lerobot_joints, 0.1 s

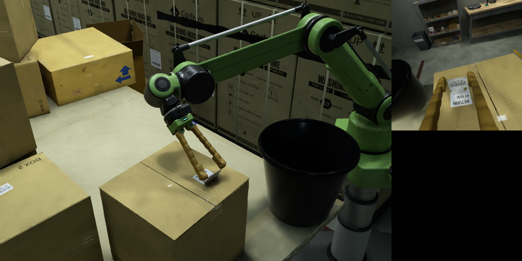R joints -29 45 96 48 103 -102, 706 582 1249, -56 52 -64, 69 73 0, 55. Torso joints 298. Camera 712 1433 1912, 3 -84 -54, -100 -3 -2
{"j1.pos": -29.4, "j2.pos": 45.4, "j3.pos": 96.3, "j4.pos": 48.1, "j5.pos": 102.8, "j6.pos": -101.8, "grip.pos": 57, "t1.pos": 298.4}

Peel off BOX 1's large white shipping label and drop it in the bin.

{"j1.pos": -27.9, "j2.pos": 46.8, "j3.pos": 98.3, "j4.pos": 55.3, "j5.pos": 105.1, "j6.pos": -101.2, "grip.pos": 53, "t1.pos": 298.4}
